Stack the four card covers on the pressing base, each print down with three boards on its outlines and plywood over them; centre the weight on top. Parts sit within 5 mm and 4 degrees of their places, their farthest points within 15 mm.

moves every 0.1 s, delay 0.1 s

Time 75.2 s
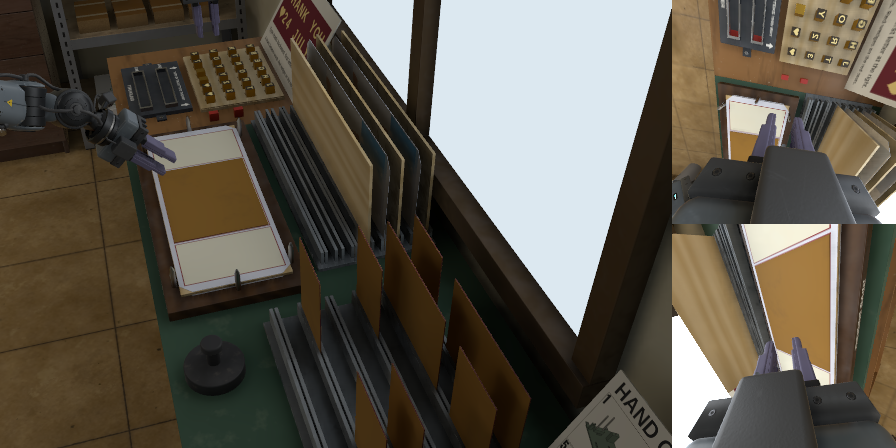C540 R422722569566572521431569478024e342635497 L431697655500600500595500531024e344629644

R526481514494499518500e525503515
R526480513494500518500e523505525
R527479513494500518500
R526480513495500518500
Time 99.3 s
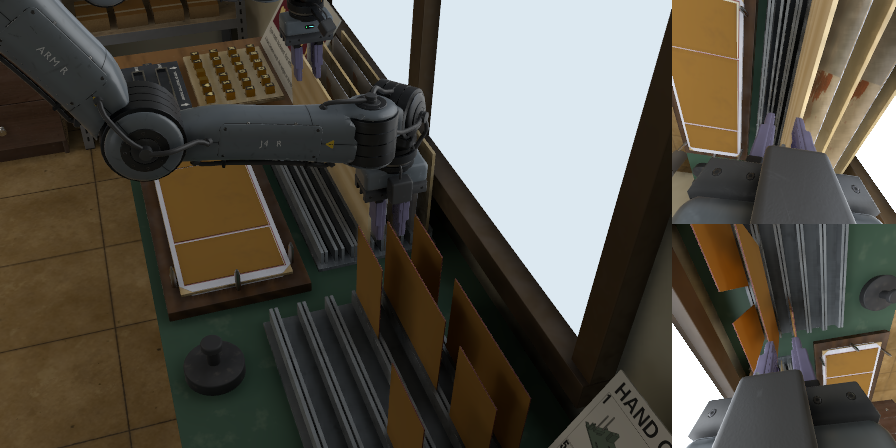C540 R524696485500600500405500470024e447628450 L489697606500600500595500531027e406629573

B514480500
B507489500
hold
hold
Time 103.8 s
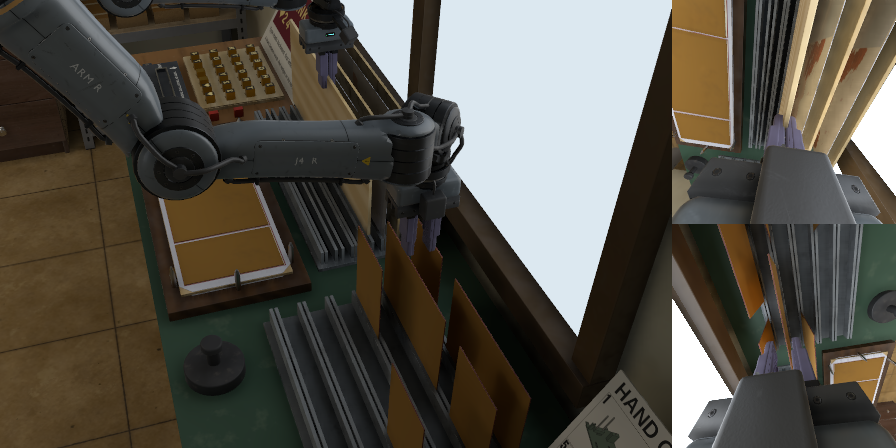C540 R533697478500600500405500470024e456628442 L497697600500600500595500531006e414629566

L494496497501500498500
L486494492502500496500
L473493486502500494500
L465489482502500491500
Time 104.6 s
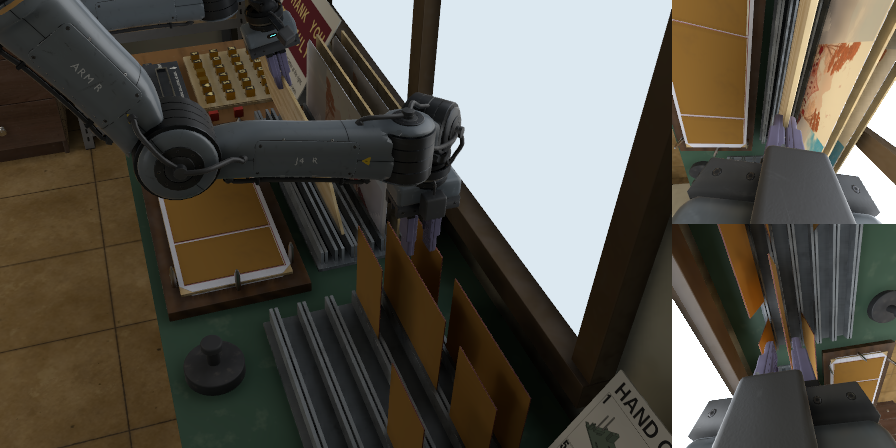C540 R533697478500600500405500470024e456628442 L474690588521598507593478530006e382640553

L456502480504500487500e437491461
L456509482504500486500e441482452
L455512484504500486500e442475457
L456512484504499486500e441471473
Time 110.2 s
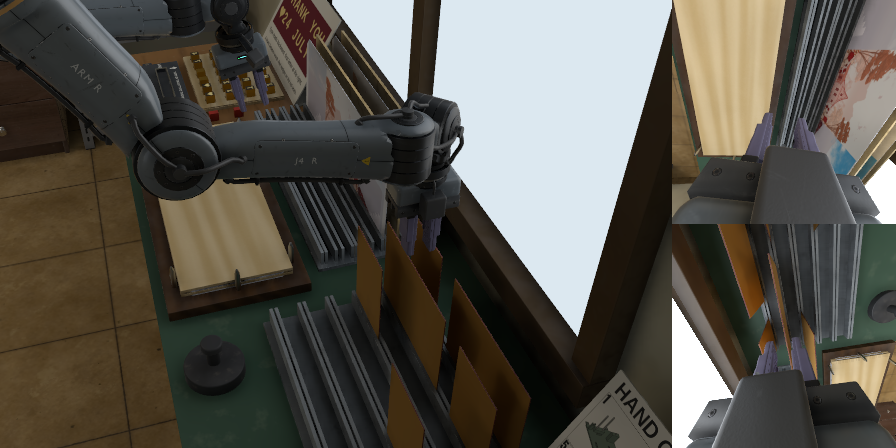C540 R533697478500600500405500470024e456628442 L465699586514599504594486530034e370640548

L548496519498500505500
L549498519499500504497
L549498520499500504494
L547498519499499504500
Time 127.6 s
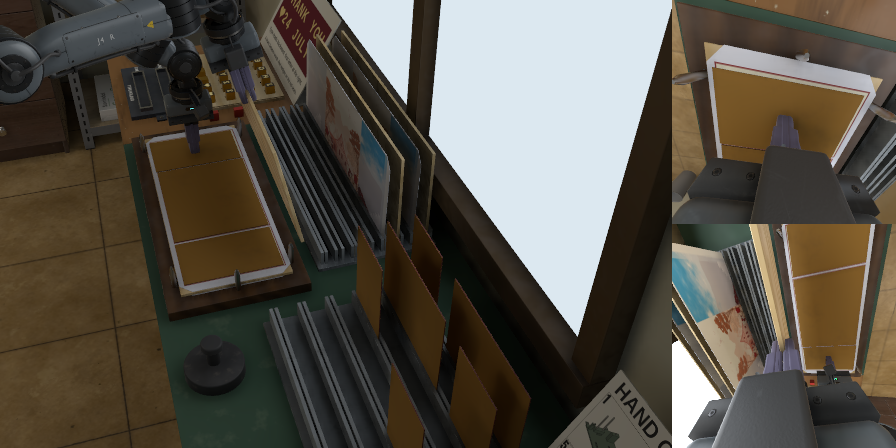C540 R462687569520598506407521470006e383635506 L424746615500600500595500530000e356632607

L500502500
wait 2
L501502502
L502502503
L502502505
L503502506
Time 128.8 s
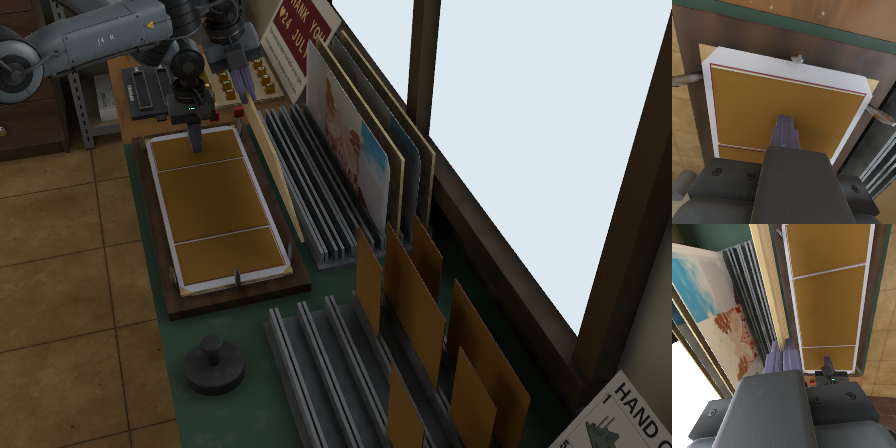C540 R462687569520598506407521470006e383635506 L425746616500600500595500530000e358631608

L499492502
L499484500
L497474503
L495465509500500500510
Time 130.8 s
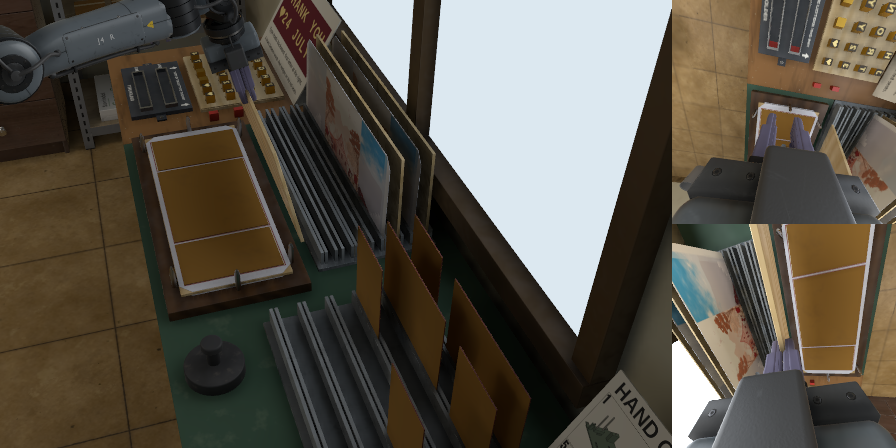C540 R462687569520598506407521470006e383635506 L406697648500600500595500530023e323640613

hold
R495501498501500497500
R489503496502500494500
R479507492504500491500
R472509491505500487500
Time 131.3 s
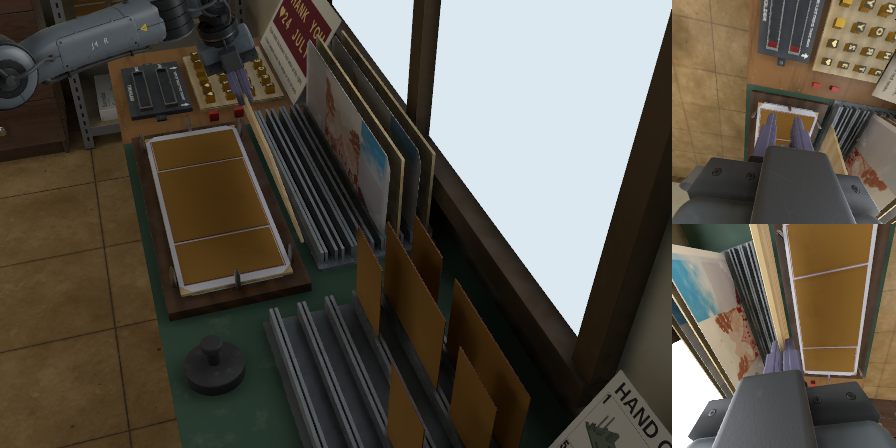C540 R460688568524597507408525471006e381637502 L406697648500600500595500530023e323640613

R466511490505499484500e495499438 L500500500
R465512490505499484500e510490437
R470518490505499486500e516487454
R476524493504499487500
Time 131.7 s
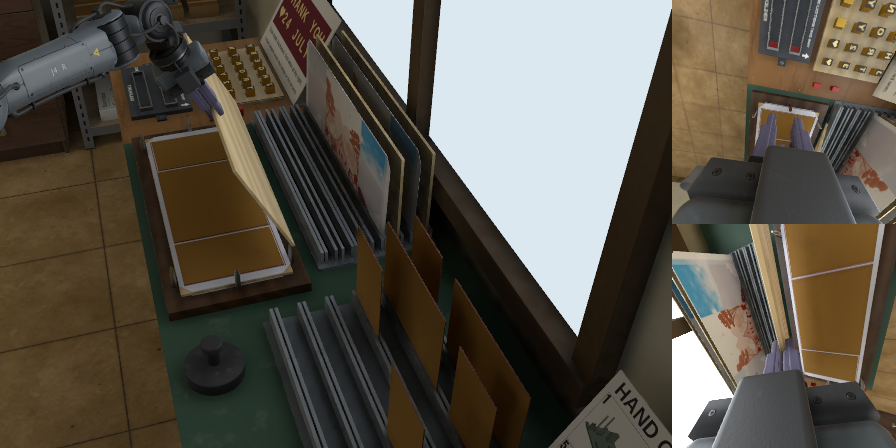C540 R446692564546588514416548474006e379636476 L406697648500600500595500530023e323640613

R482527495504500488500
R486527495504500490500
R488527496503499491500
R490525497502500491500e494504509
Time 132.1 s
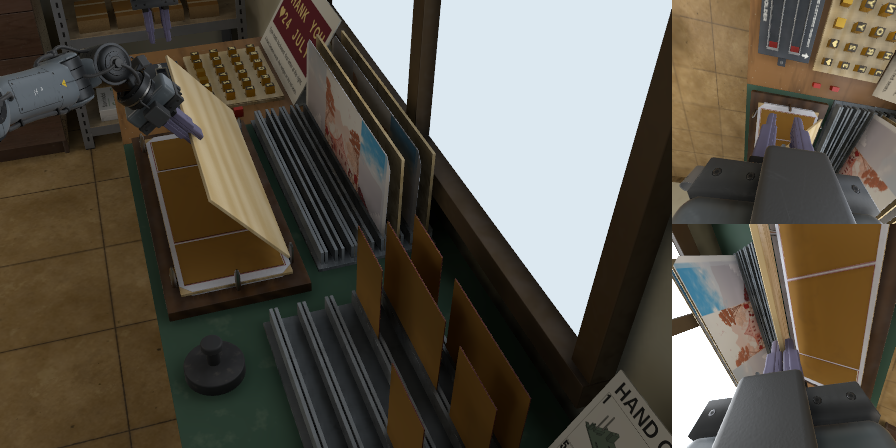C540 R437704561561577520427564477006e382633470 L406697648500600500595500530023e323640613

R496519500502500494500e498503510
R502513501501500498528
R503506500
hold
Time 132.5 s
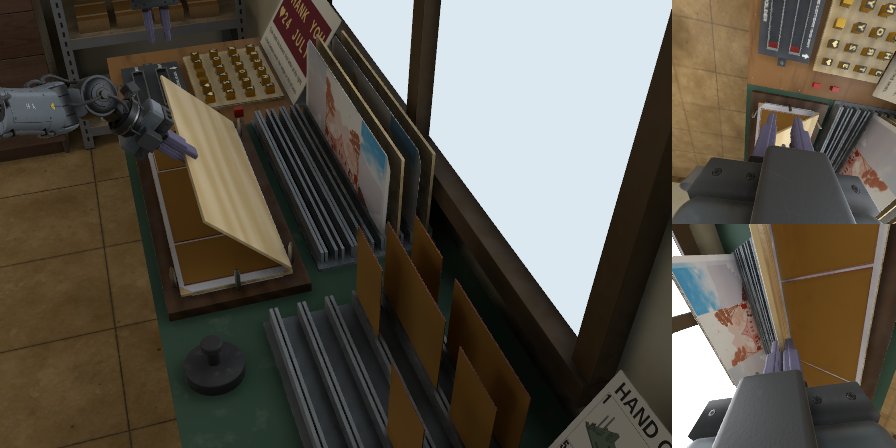C540 R435713560567571522433571478006e380635474 L406697648500600500595500530023e323640613

hold
hold
hold
hold
hold
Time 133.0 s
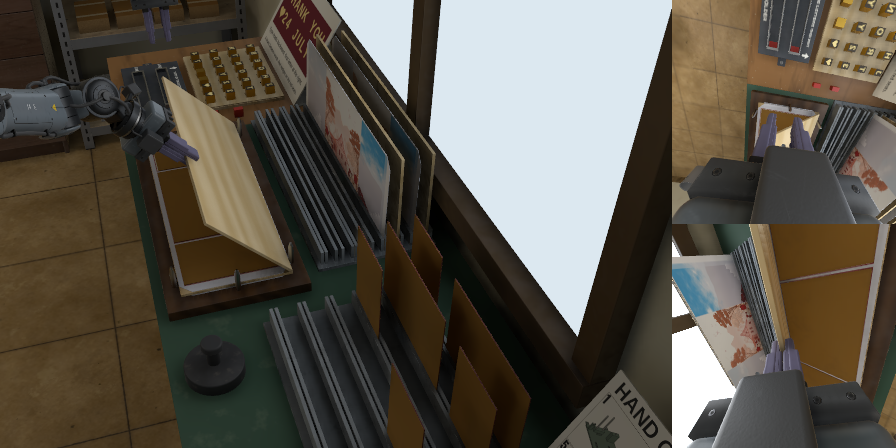C540 R435714560567571522432570479006e380635474 L406697648500600500595500530023e323640613

hold
hold
R499501500
R495506499
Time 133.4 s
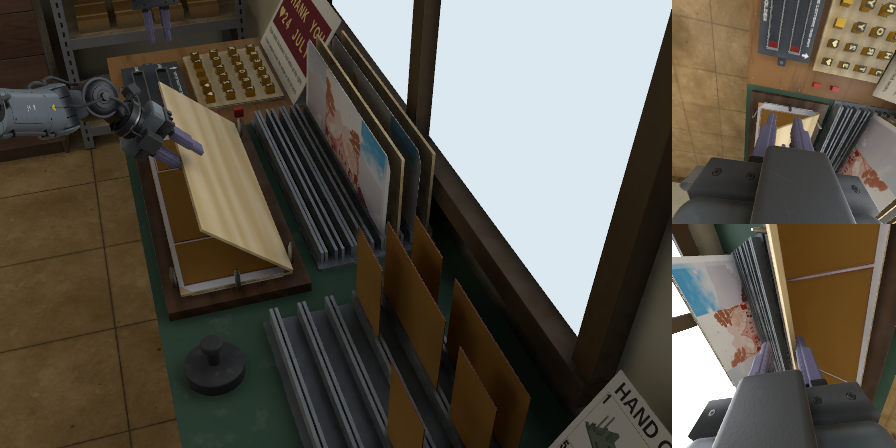C540 R435714560567571522433571479034e380635474 L406697648500600500595500530023e323640613

R490512497
R485519495
R482525494
R481528495e490505509
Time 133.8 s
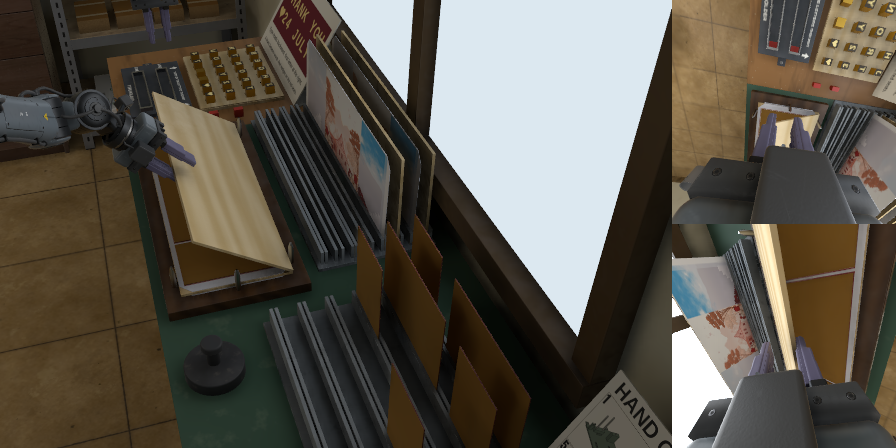C540 R430721559567571522433571479034e377636475 L406697648500600500595500530023e323640613

R483528495
R487527496
R489526497
R493523498
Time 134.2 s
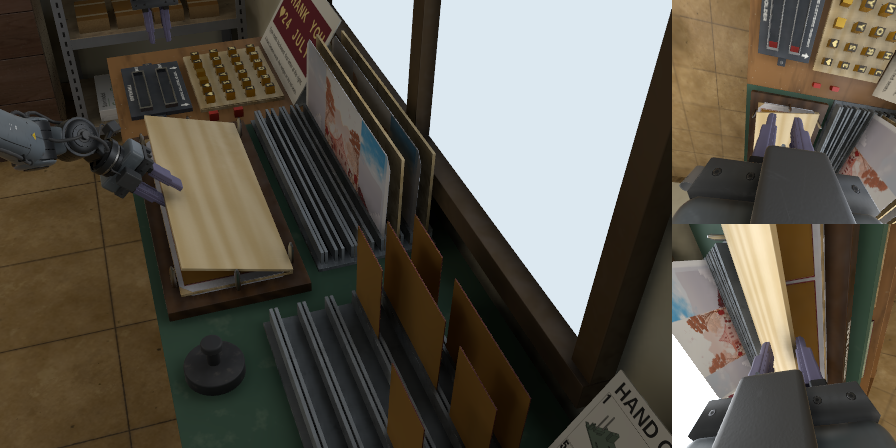C540 R423733557567571522433571479034e372638480 L406697648500600500595500530023e323641613

R494518498
R492512497
R489505496
R488493496e499499491
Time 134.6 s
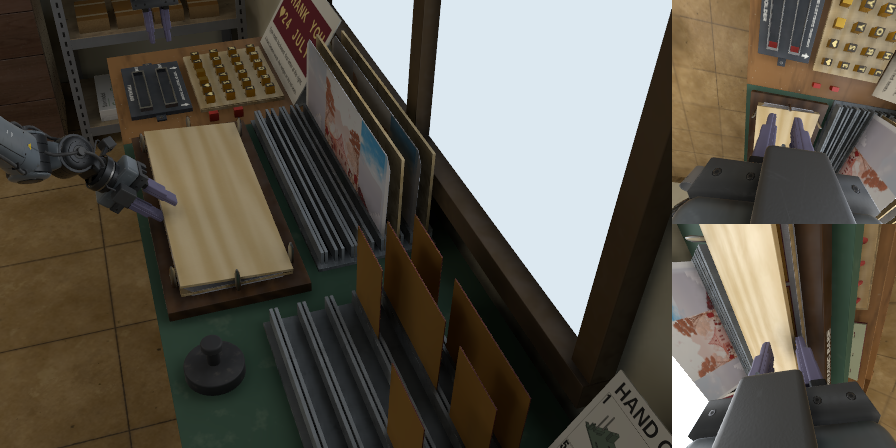C540 R420740555567571522433571479034e368639485 L406697648500600500595500530023e323641613

R490482496e503497482
R497471496499500501500e506495475
R503465496499500503500e510493470
R519469493498500508500
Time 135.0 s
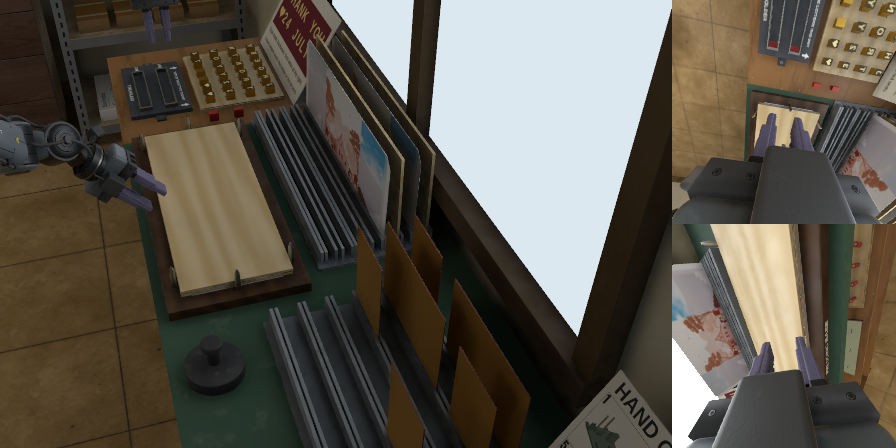C540 R416731554566572521432570478034e369638478 L406697648500600500595500530023e323640613

R534475490496500512497 L502500500
R544477488495500514500 L508499502
R545479488495500515500 L514499504
R546479488496500515500e509495494 L524500507
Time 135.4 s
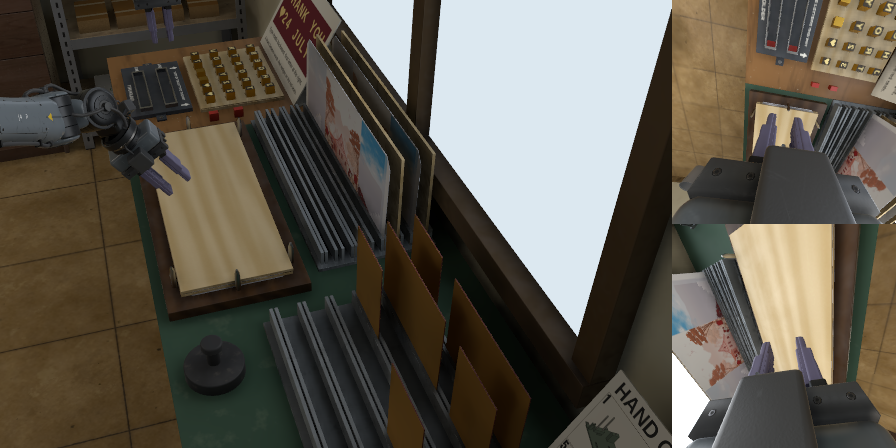C540 R431720549552584516420554475034e377634466 L408697648500600500595500530023e324640614

R546478487496500516497e505501508 L534500509
R545478486495499516500 L542499511
R544479486495499516500 L545499513
R544479486495500516500e510509555 L545500513
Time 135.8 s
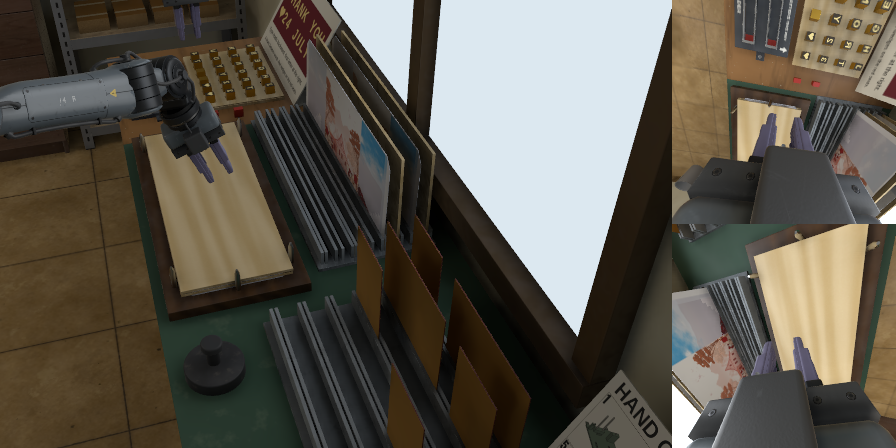C540 R452710543531594510410533471028e380634469 L424697653500600500595500530023e338638618

R543478487495500515497e522502559 L546499512
R540480488495500515500 L542499511
R538480490496500514500 L538499510
R528484493497500511500 L528500507500499500500
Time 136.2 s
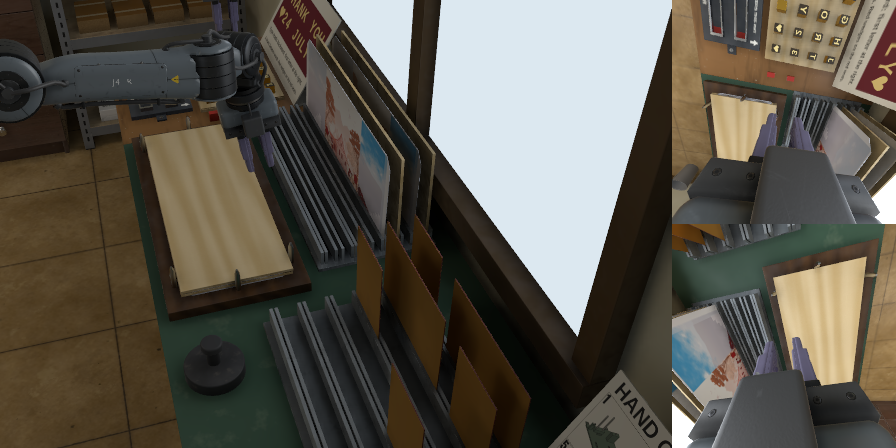C540 R471700537509600503405510470025e390634492 L443697658500600500595500530023e359630623

R518490496497499507500 L517500504
R508496498 L506501502
R502499499500500501500
L499500500
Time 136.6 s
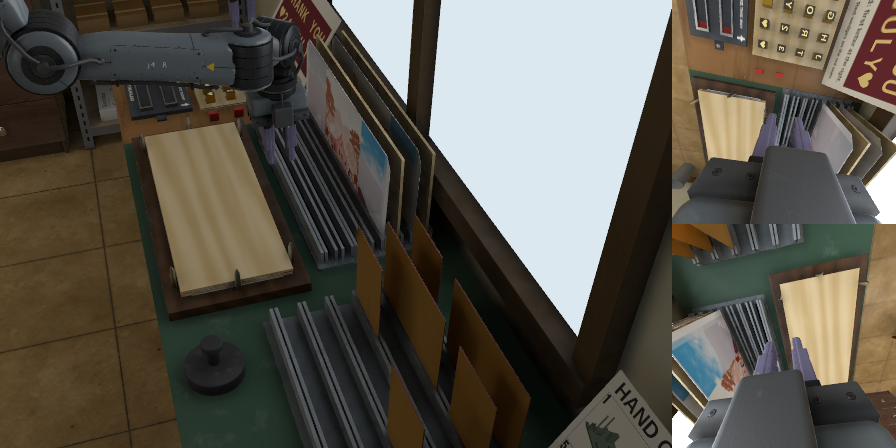C540 R478697536500600500405500470025e401628500 L450696660500600500595500531023e369624626

hold
hold
hold
B501497500
B505490500
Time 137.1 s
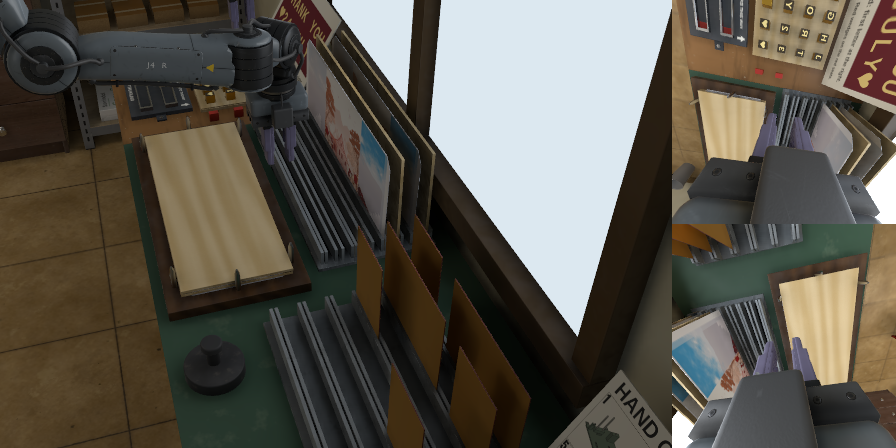C540 R477697536500600500405500470025e401628500 L450696660500600500595500531023e368624626

B510480500
B514470501
R502499498 B518461501
B522454501
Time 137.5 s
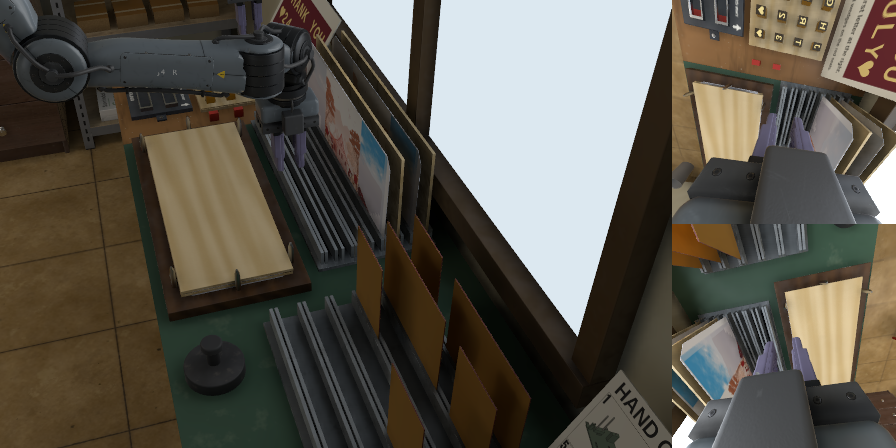C540 R483697530500600500405500470025e408628494 L456696654500600500595500531023e374624619

B525448500
B526444501
B527442501
B528442501
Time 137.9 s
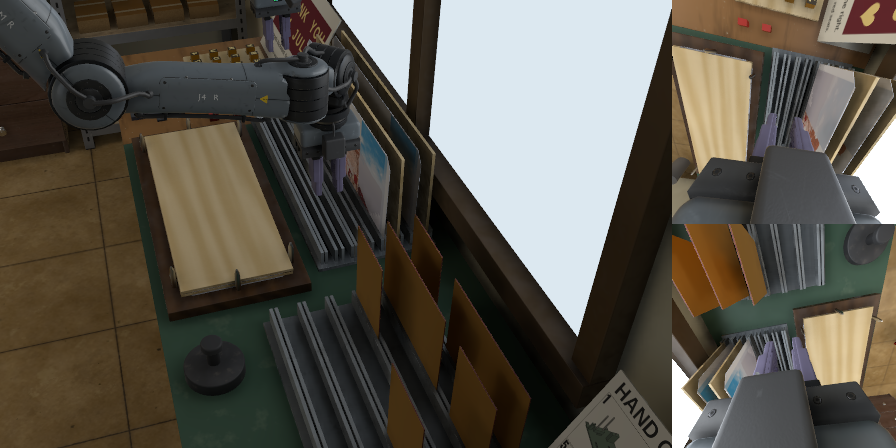C540 R501697512500600500405500469025e425628476 L473696636500600500595500532023e391624601

B527444501
B525448501
B522453501
B519459500
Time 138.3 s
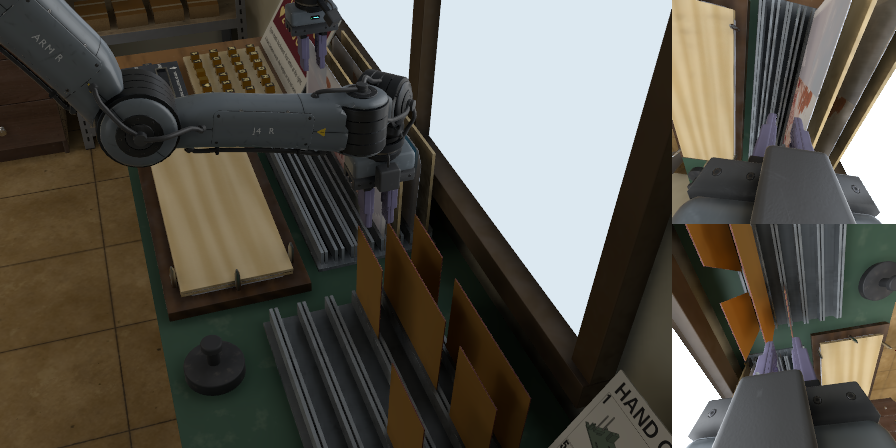C540 R520697492500600500405500469025e444628456 L491696615500600500595500532023e410624581

B516467500
B511477500
B506487501
hold
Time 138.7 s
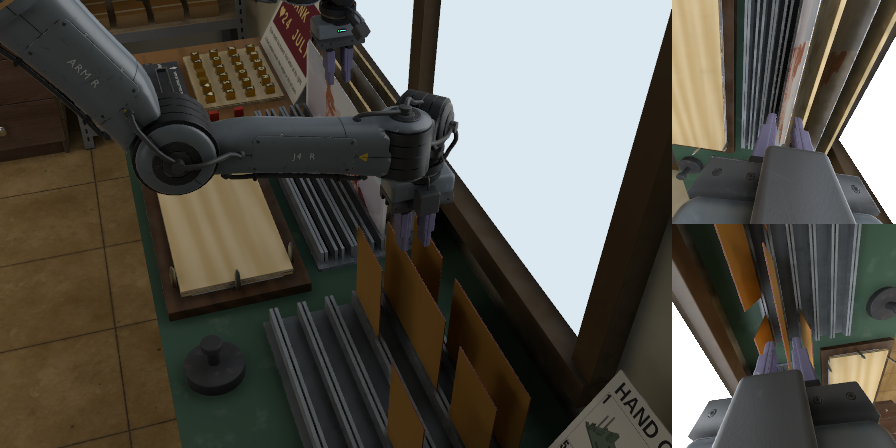C540 R532696479500600500405500469025e456628444 L503696603500600500595500532023e421624569

hold
hold
hold
hold
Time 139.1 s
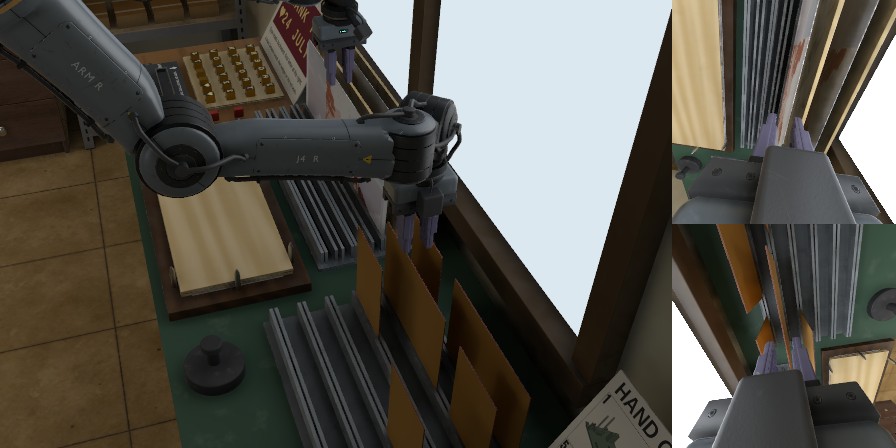C540 R532697479500600500405500469025e456628443 L503696603500600500595500532023e422624568

hold
R500506500 L501505500
R501512499 L503511499
R501519497 L503516498
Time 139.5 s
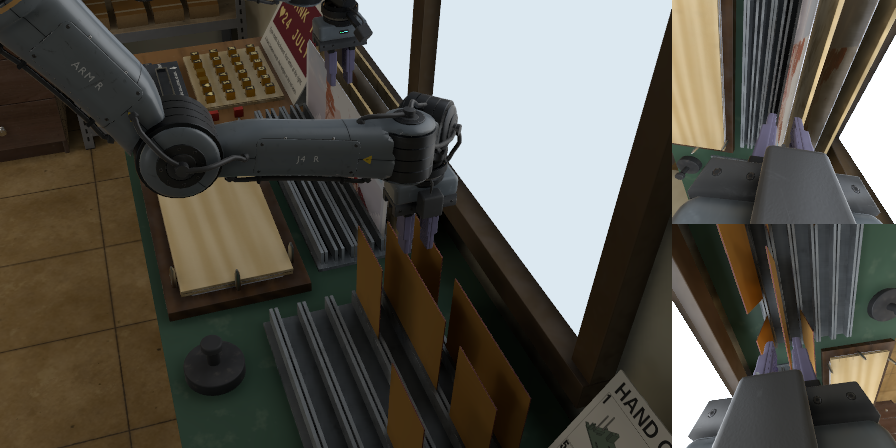C540 R532698479500600501405500469025e457628443 L503697603500600500595500532023e422623568

R501525498500501500500 L502519499
R500526499 L500518500
R500522500 L500513501
R500517500500500499500 L500507500
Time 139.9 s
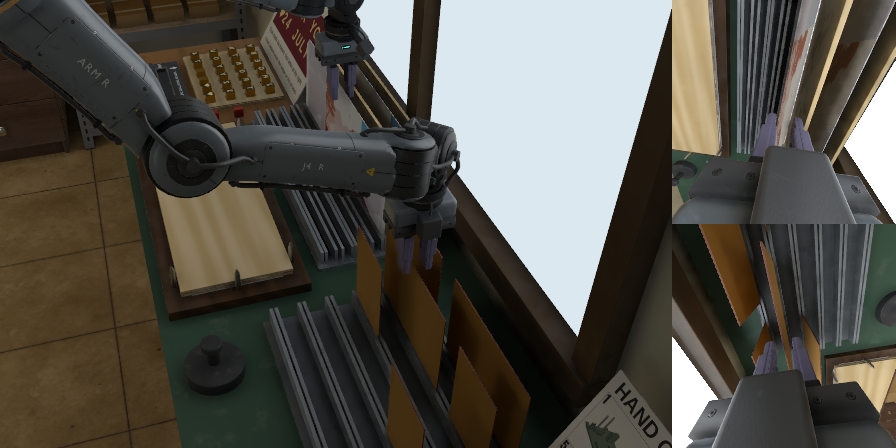C540 R532708478499600500405499470025e459626441 L504705602500600500595500532023e426620569

R500513499
R500507500
R500502500
hold
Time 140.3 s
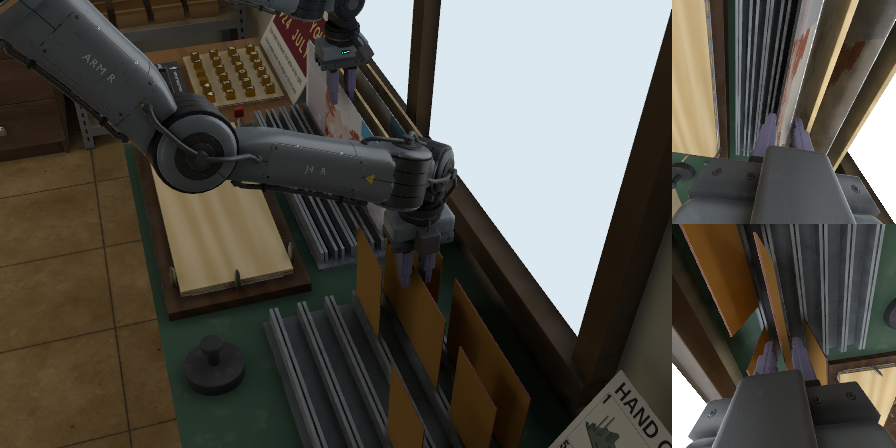C540 R532714478500600500405500470025e461625441 L504707602500600500595500532023e427620569

R500500500500500500475 L500500500500501500477
hold
hold
hold
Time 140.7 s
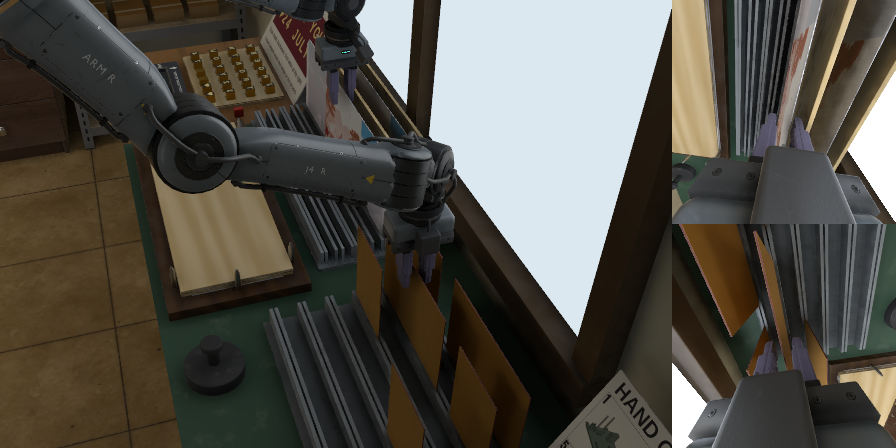C540 R532714478500600500405500470023e461625441 L504707602500600500595500531023e427620569

hold
hold
R499500500
R499496500 L500495500
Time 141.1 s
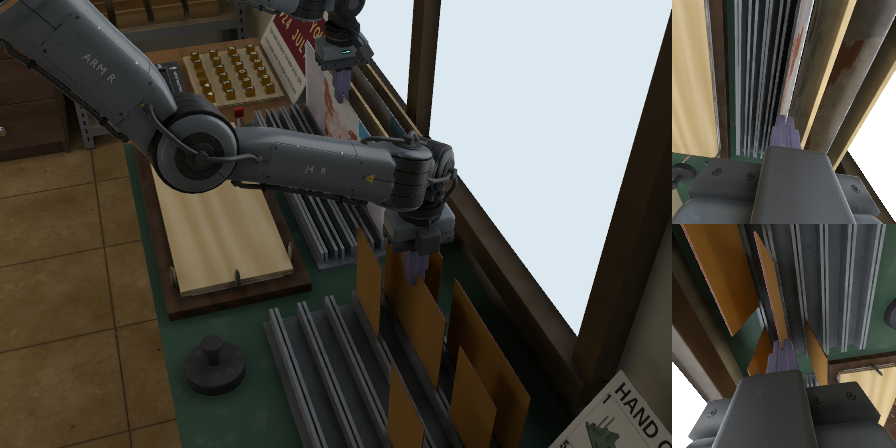C540 R532713478500600500405500470001e461625441 L504707602500600500595500531000e427620569

R500490500 L500489500
R500482500 L500482500
R500477500 L500478500
R500480500e498501500 L500480500
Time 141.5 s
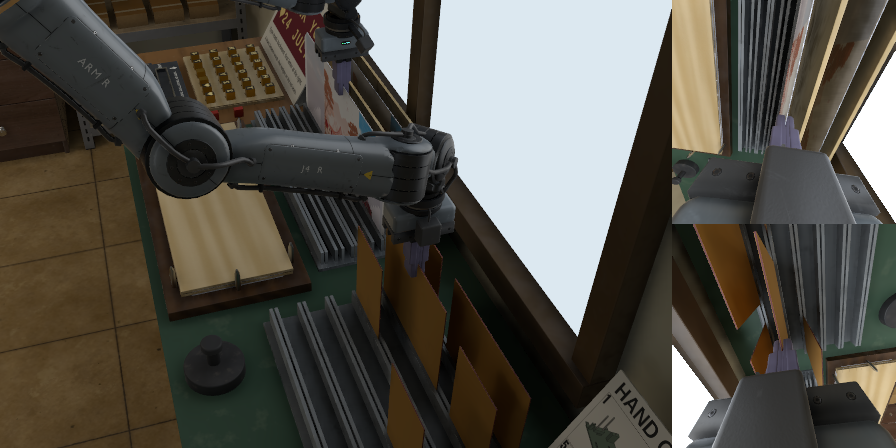C540 R532708478500600500405500470001e459626440 L504701602500600500595500531000e425622568

R501486500e500500501 L500486500
R501493500 L500494500
hold
hold
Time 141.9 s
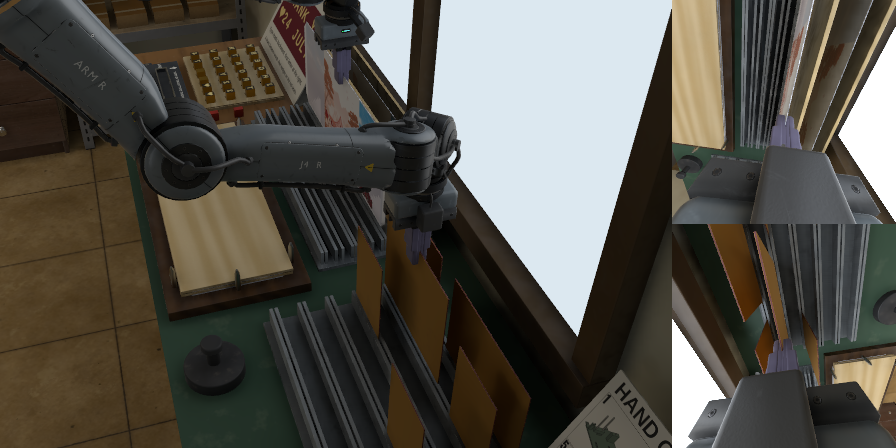C540 R532703478500600500405500470001e458627441 L504696602500600500595500531000e423623568

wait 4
L499500501
hold
hold
hold
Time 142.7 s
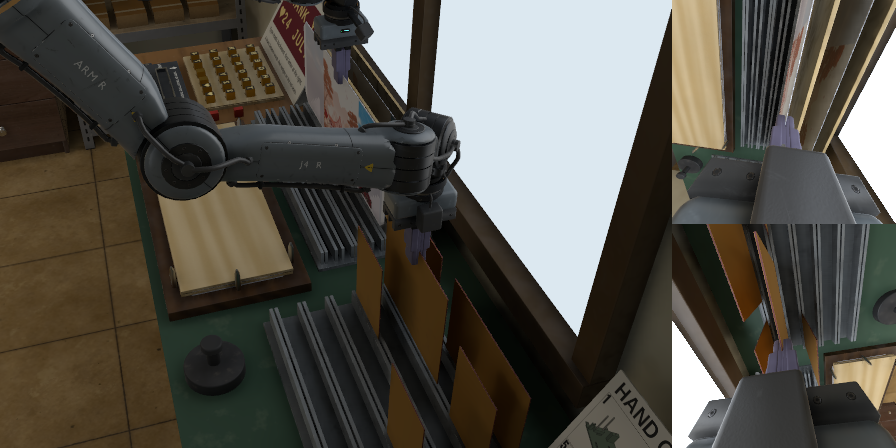C540 R532703478500600500405500470001e458627441 L504696603500600500595500531000e423623568

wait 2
L501499500e496502504
Le495502507
hold
R500494500 L496499498500500499500
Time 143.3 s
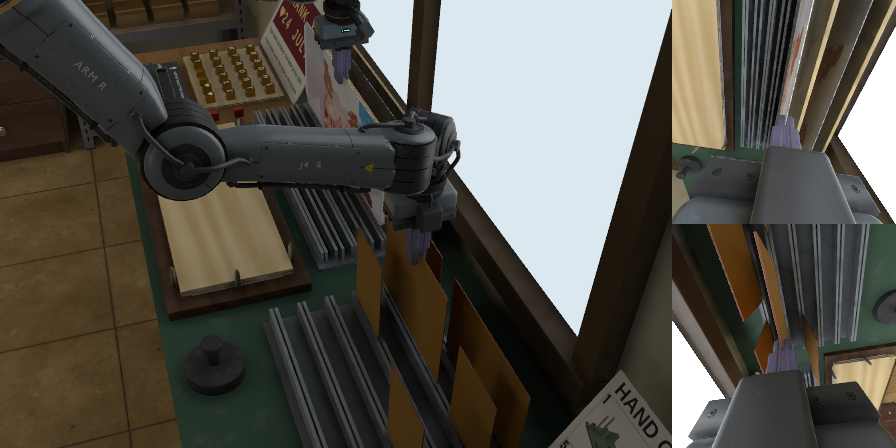C540 R532703478500600500405500470001e458627441 L504696603500600500595500531000e422624570

R501486499 L489498495500500497500
R500474500 L478497490501500495500
R500460501 L469494486502500493500
R500451501 L461493482503500492500
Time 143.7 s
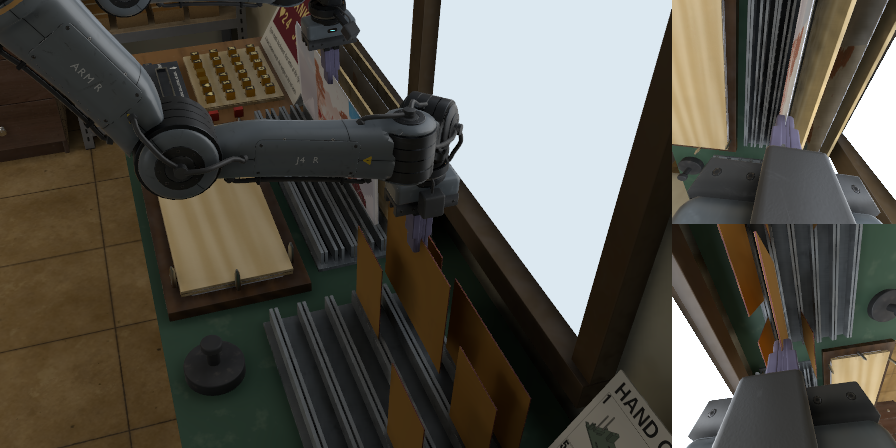C540 R532694478500600500405500470001e456628443 L497694600506600502595494531000e413630566

R501447501 L458492480503500491500
R501448500 L456491479503500491500
R501452500 L456491479503500490500
R496464500500500498500 L456493479503501490500e435504477
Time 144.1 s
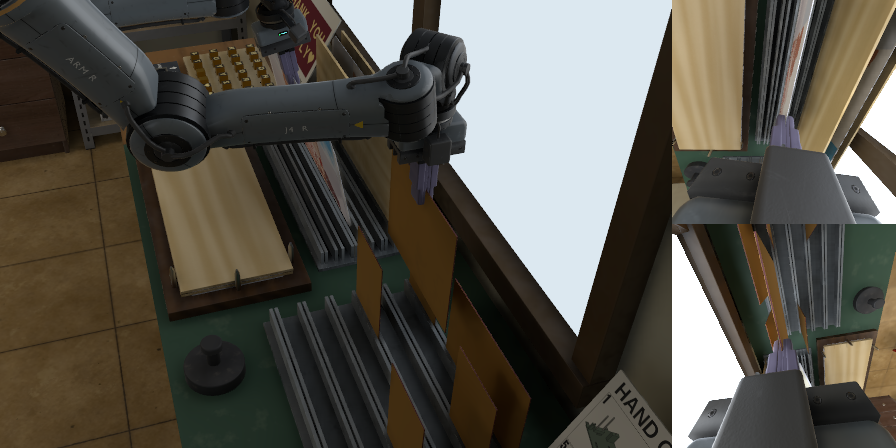C540 R533671478500600501405501470001e452628456 L479690591520598507593479531000e387640556

R489480501501500495500 L455496480503501490500e434498479
R480495502502500491500e466516499 L455503482504500489500e434491476
R472503502504500487500e451525484 L456509481504500487500e434484474
R467506501505500484500e443526473 L456513482504500487500e434478479
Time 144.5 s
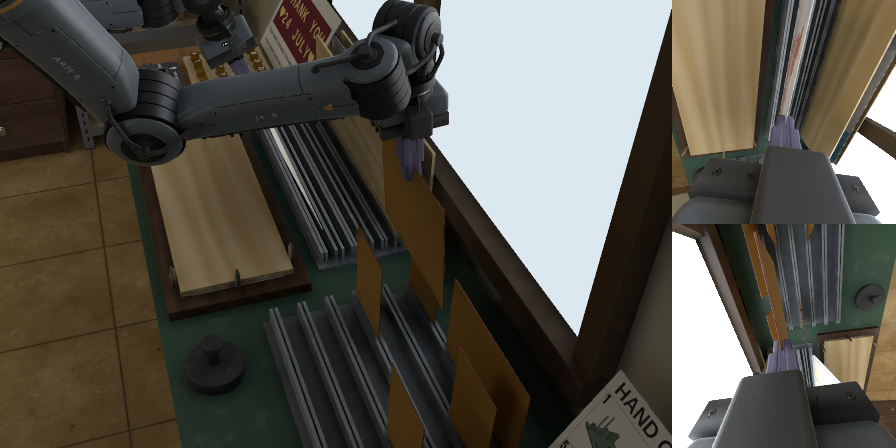C540 R527664479511599503405512470001e444630461 L459690582536592512588462528000e358639545

R465506503505500482500e444523461 L456514483504500487500e437473486
R468505504505500484500 L462512485504500488500e447472488
R473504502504500487500 L468509487503500490500e461475489
R478503502504500488500 L474507489503500491500
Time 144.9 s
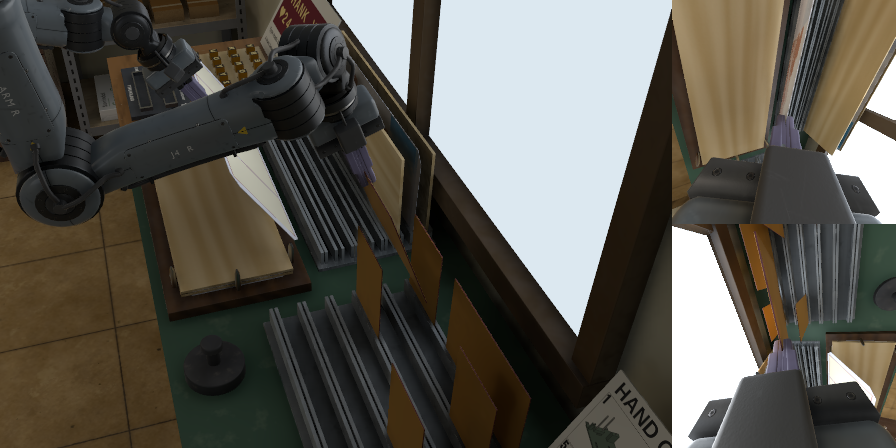C540 R511666480535593510411537472001e421640444 L441695574553583517579445525000e331628538

R481503502504499490500 L479507491502500492500
R485503501503499493500e507485431 L483506492501500494500
R493502501502500496500e506488459 L491503497501500497500
R498502500e503495485
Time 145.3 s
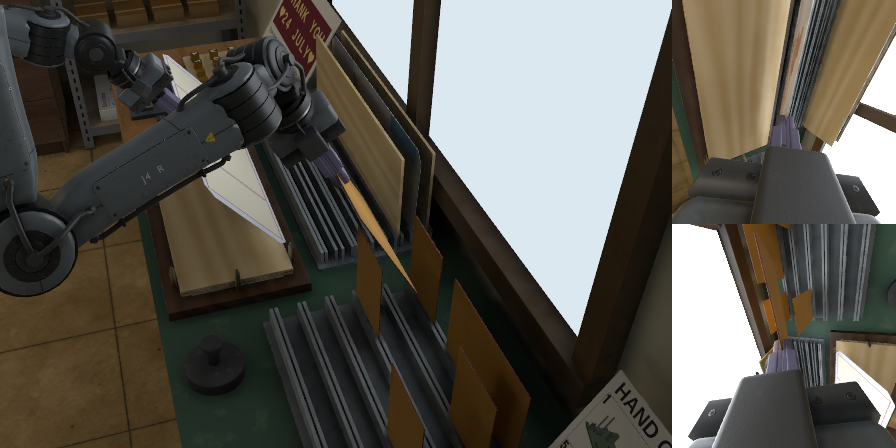C540 R503667481547587515417549473001e420637411 L432698571561577519573436524000e320619534

R501500499e501500498
Re500501501
hold
L500500500
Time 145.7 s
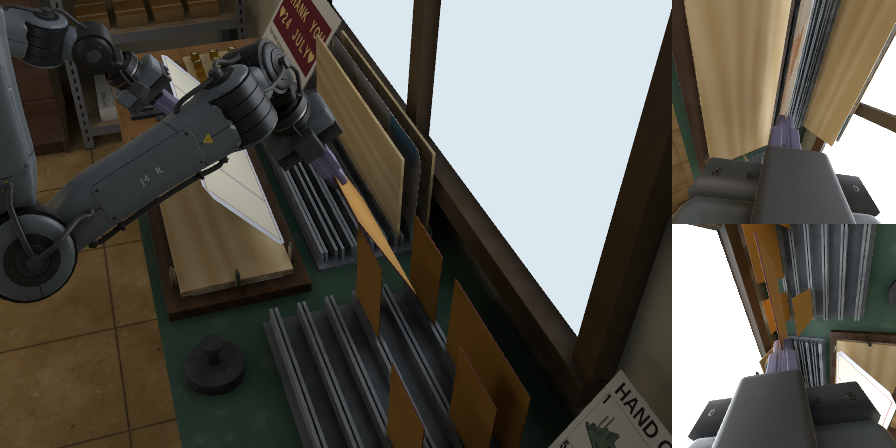C540 R503668480548587515417550474001e420636407 L432698571561577520573436524000e320619533

L499506500501500498500
L498514499501500497500
R500500500 L497522497501500495500
L497527497502500494500
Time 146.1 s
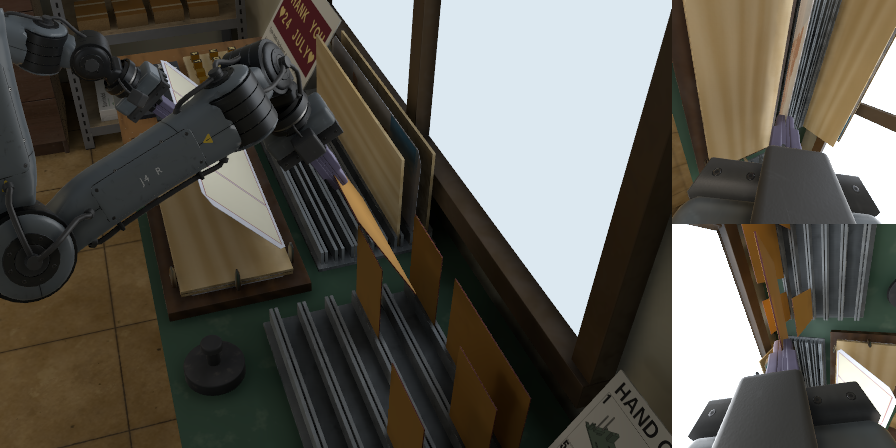C540 R503668480547587515417550474001e420636408 L431702570564574520571433523000e320619533

L498524499501500496500
L502516500500500498530
L503508501
hold
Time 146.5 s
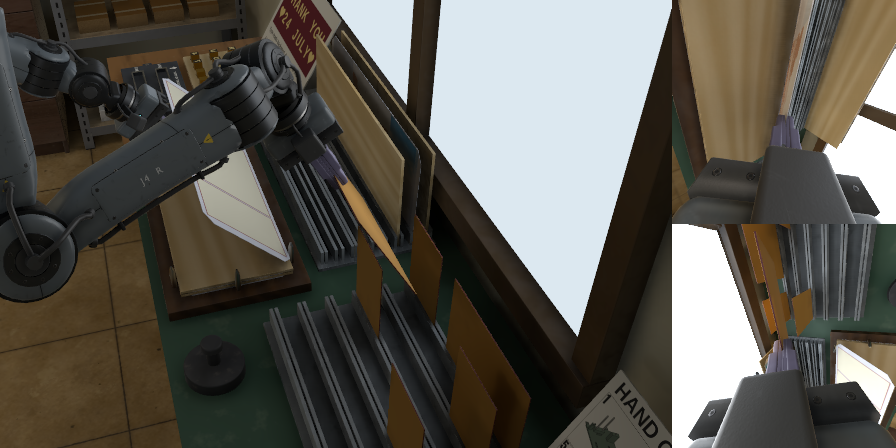C540 R503668481548587515417550474001e420636408 L431712570568571521567429522000e323622534

hold
hold
L500500500
L499501500
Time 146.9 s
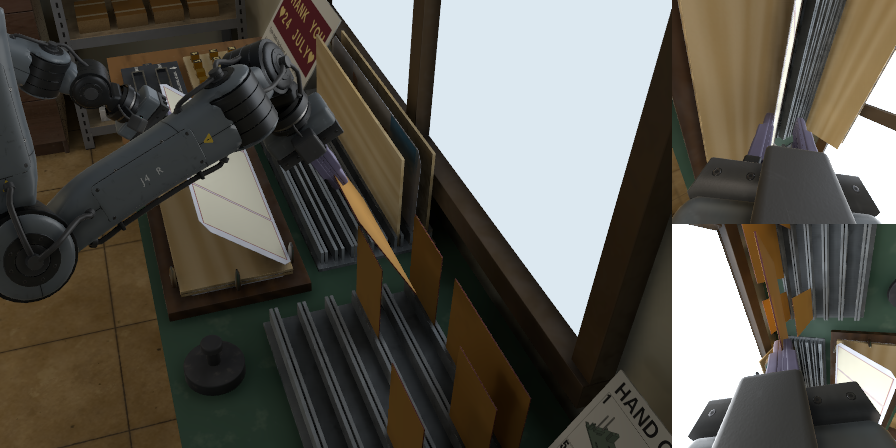C540 R503668480548587515417550474001e420636408 L431712570567571521567429522030e323622534

L496505499
L491511497
L486518496
L483524495
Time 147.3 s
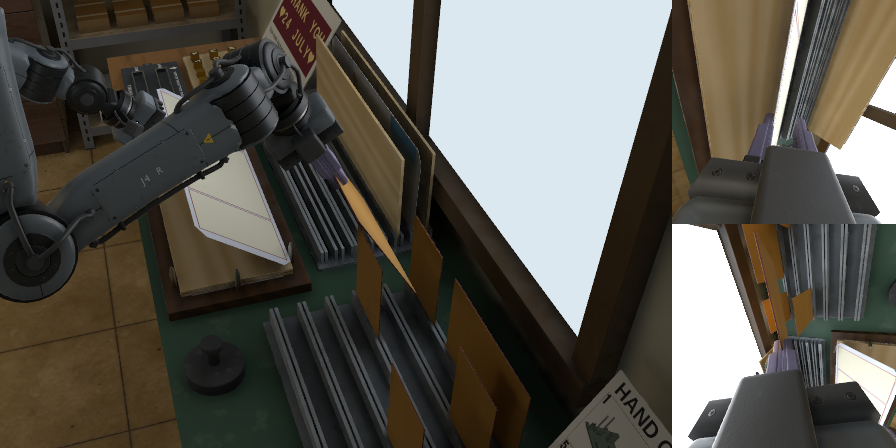C540 R503668480548587515417550474001e420636408 L429715569567571521567429522030e323622534

L483528495
L484529495
L487528496
L490527496
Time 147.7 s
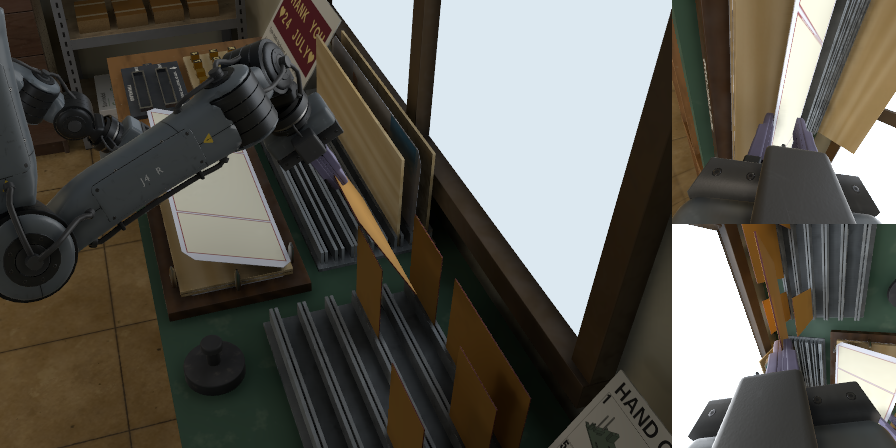C540 R503668480548587515417550474001e420636408 L421728567568571521567429522030e324623535

L492524497
L494520498
L493515498
L491509497
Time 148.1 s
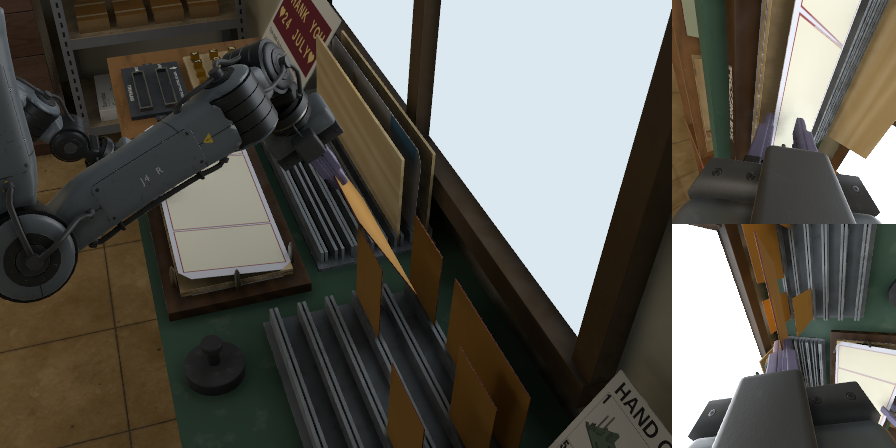C540 R503668480548587515417550474001e420636408 L418738566568571521567429522030e329626536

L489501497
L489491497
L492478497e481486497
L496467497500500501500
